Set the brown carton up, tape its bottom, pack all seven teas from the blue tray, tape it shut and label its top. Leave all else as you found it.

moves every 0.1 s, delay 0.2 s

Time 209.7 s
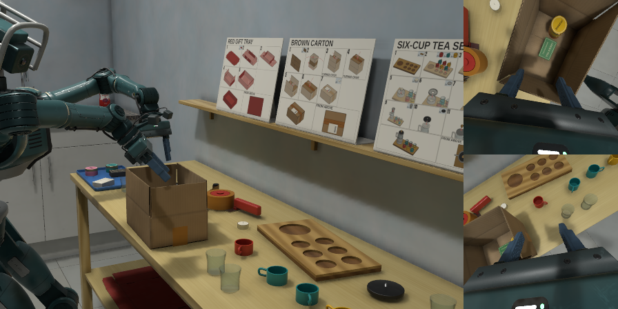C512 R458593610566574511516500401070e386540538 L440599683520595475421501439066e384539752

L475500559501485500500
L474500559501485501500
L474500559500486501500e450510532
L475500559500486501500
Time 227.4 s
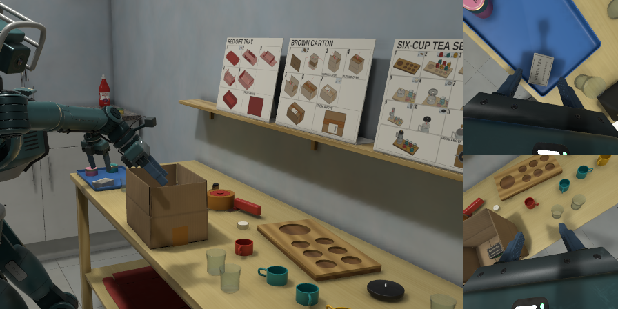C512 R458593599566574510514500401070e384540529 L368633792514595528589500454072e285586765

hold
L503514503
L505528507500501500500
L504531506e505501503
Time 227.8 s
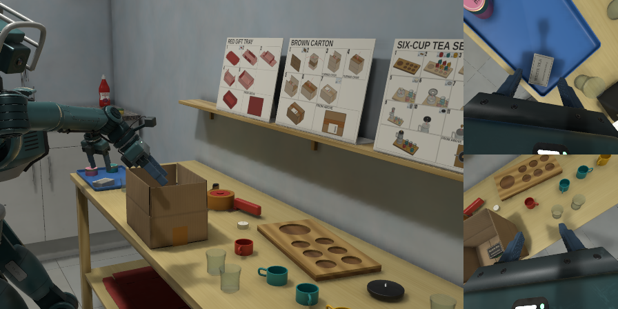C512 R457593599566574510514500401070e384540529 L368633792514595528589500454072e285586765

L502526503
L500523501e503496503
L499521500e503489505
L500513500
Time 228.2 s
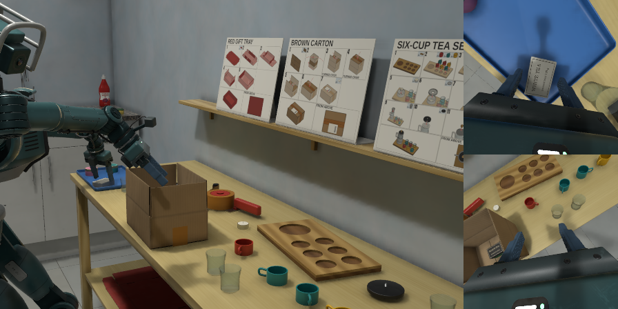C512 R457593599566575510514500401070e384540529 L369645794514595527588500453072e287585767

L500504500
hold
L500500500500500500497
L500500500
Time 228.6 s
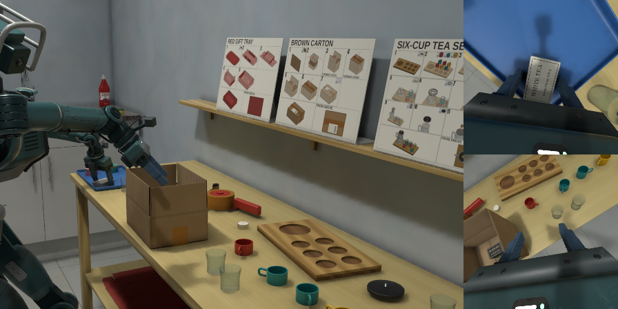C512 R458593599566574510514500401070e384540529 L369650794514595527589500454072e288582768

L500500500500500500497
L500499500500500500497
L500500500500500500497
L500500500500500500497
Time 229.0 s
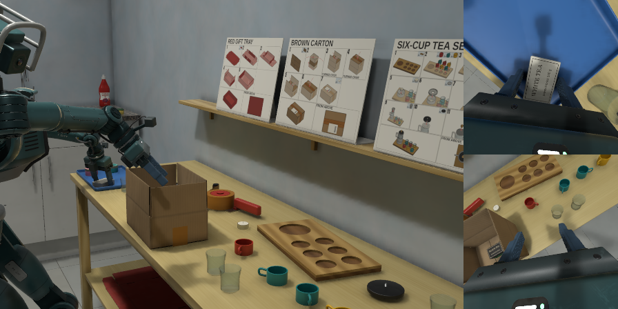C512 R458593599566574510514500401070e384540529 L369650794514595527589500454066e288583768

L500500500500500500497
L500500500500500500497
L500500500500500500497
L500500500500500500497
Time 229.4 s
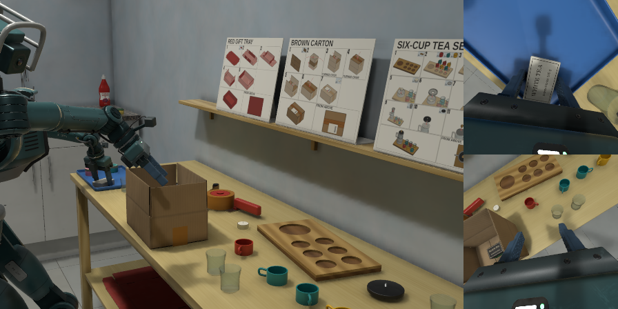C512 R458593599566574510514500401070e384540529 L369650794514595527589500454060e288582768

L500500500500500500497
L500500500500500500497
L500500500500500500497
L500500500500500500497
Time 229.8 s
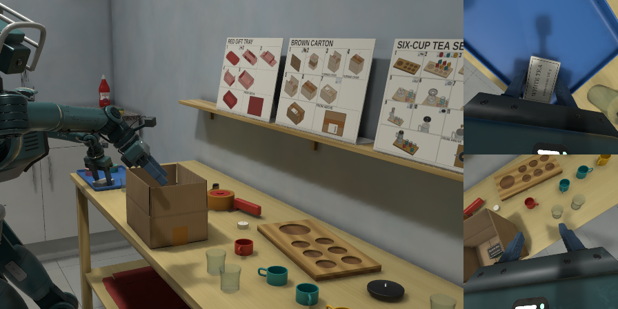C512 R458593599566574510514500401070e384540529 L369650794514595527589500454054e288582768

L500500500500500500497
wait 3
L500486500
L501471499
L503465495500502500500e497500498
L507465488500505500500e499502499
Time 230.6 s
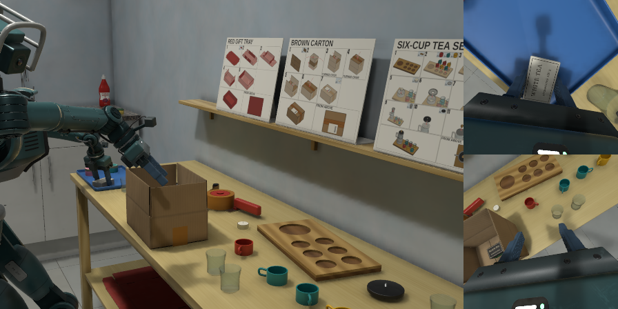C512 R458593599566575510514500401070e384540529 L369646794515595528589500453052e288582768

L516464474499512499500e504498503
L524463461500518498500e510495507
L528464454500520498500e516492511
L529465452500521498500e522491513
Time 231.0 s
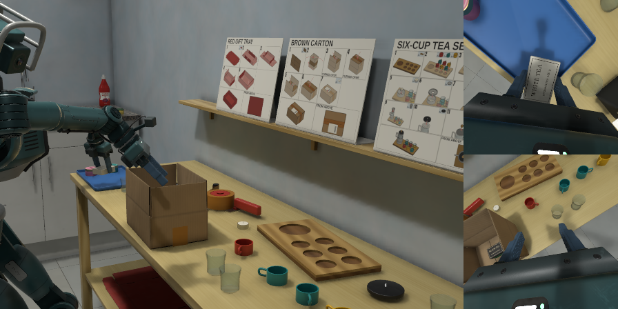C512 R457593599566574510514500401070e384540529 L373633788518595526584499446052e288582768

L529465451499522498500e528489514
L528465450499522498500
L528465450499522498500
L529465450500522497500
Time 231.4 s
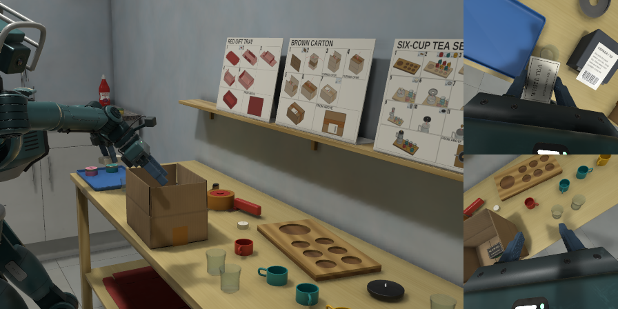C512 R458593599566574510514500401070e384540529 L385617768528594519563497422052e297578773

L530467450500522497500
L530471449499523498500
L531478448499523498500
L533483447499524497500
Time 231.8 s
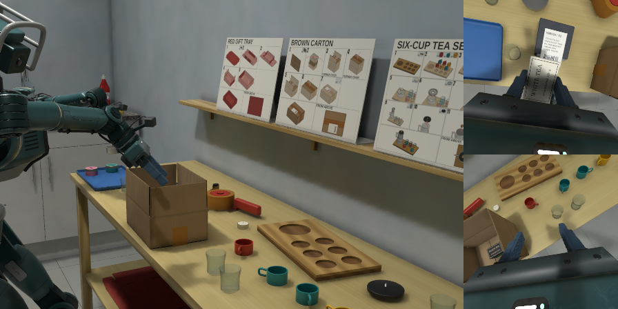C512 R457593599566574510514500401070e384540529 L397602746535593509534496406052e314566779

L535489445499525497500e551465491
L537494444499525497500e552466486
L537496443499525497500e553471481
L537497443499526497500
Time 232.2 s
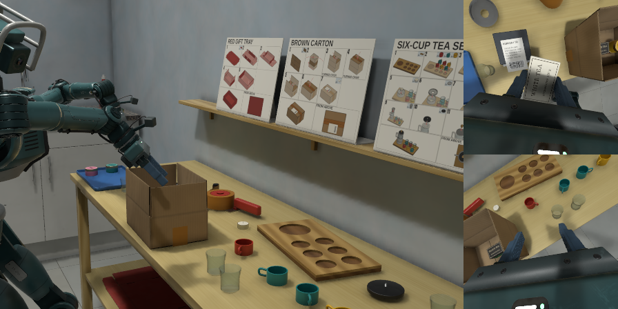C512 R457593599566575510514500401070e384540529 L412594719539592493493495400052e342548776

L537497444499526497500
L537498443499526497500
L536498443499525497500e548493466
L536497443499526497500e546496462
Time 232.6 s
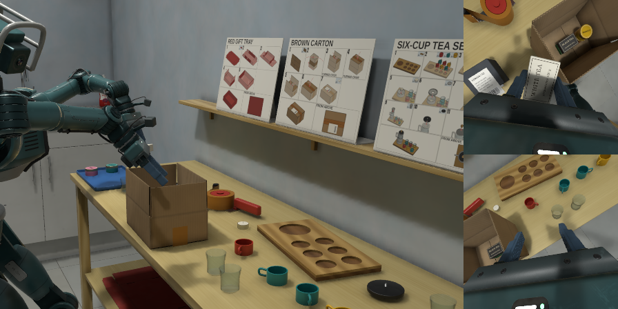C512 R457593599566574510514500401070e384540529 L426593697537591480460496408052e360541768

L537497444499526497500
L536497445499526497500
L536497444499526497500
L534498447499524497500
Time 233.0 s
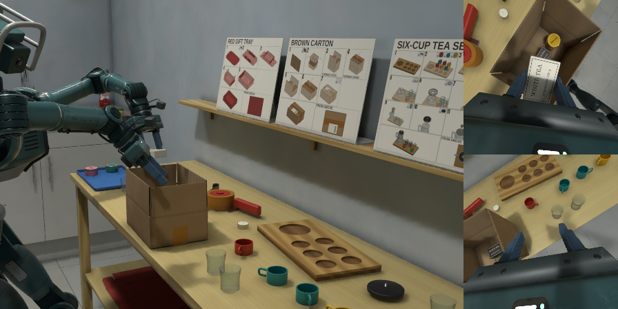C512 R457593599566574510514500401070e384540529 L440592672529589466429497430052e380540752

L521499468500514497500
L508499490500505498500
L503499502
hold
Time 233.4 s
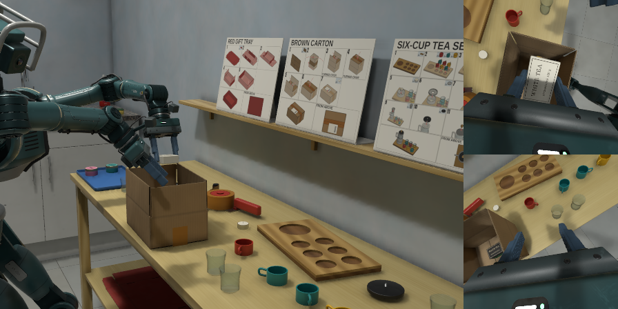C512 R458593599566575510514500401070e384540529 L452591652520589458410499456052e394545733

L501504503501499500500
L497519513507499504500
L494536522513499507500
L496548518511500505500
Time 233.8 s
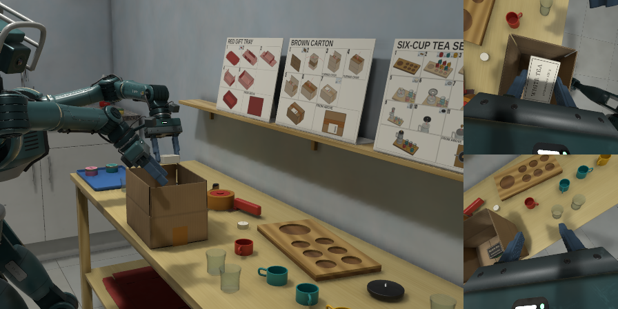C512 R458593599566575510514500401070e384540529 L453592652520589458410500457052e394545733

L498551508506500502500e505517497
L498553503e506520496
L499553501e505523497
L499550500e505525496
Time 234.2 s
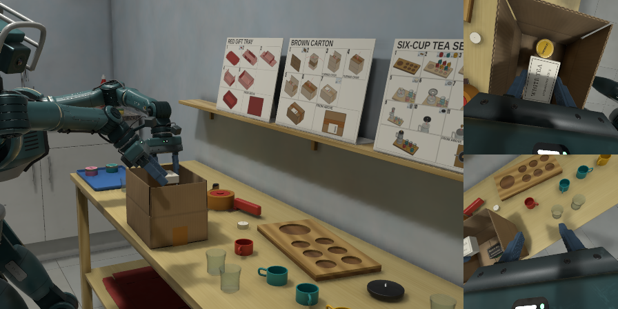C512 R458593599566575510514500401070e384540529 L451610659514595471410500456052e396550732

L500543500e505522494
L500532500
L500521500
L500510500
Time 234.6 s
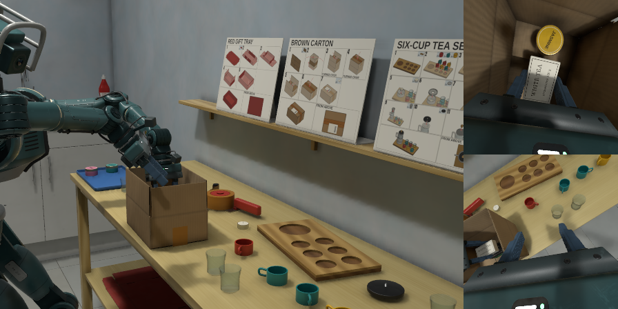C512 R458593599566575510514500401070e384540529 L451632659514595472410500456052e398560730

hold
hold
L500501500500501501514
hold
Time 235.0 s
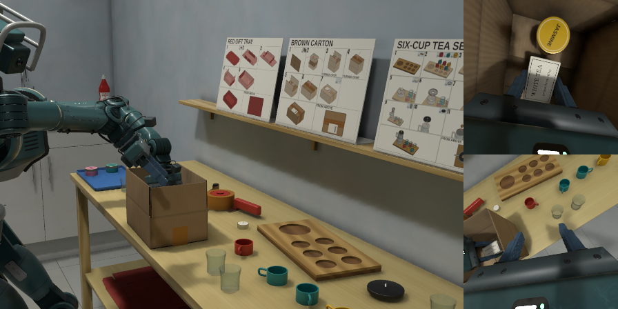C512 R457593599566574510514500401070e384540529 L451637659514595472410500456052e398563730

L500501500500500500500
hold
hold
hold
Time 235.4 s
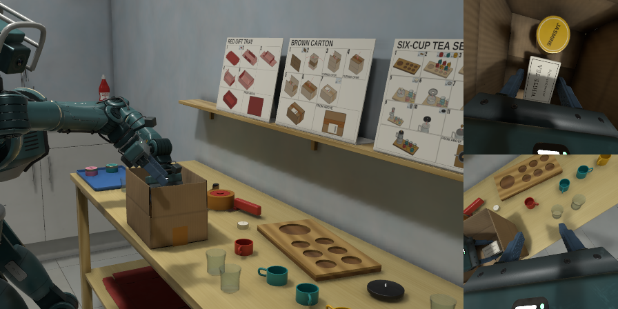C512 R458593599566575510514500401070e384540529 L451638659513595471410500456066e398563730

L500478500
L500457500
L501448500
L501450500
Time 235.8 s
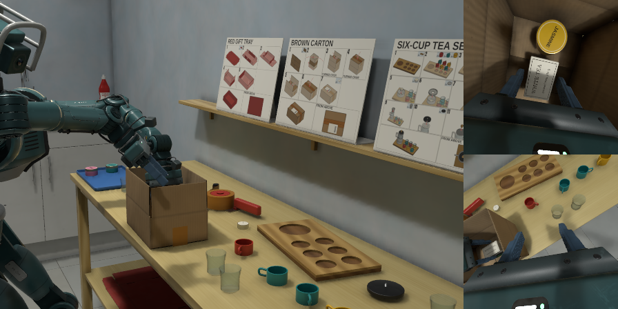C512 R458593599566575510514500401070e384540529 L451632659514595471410500456066e398562730

L501450500
L499451502500499500500
L493460511501498501500
L486471523501496501503e485480521
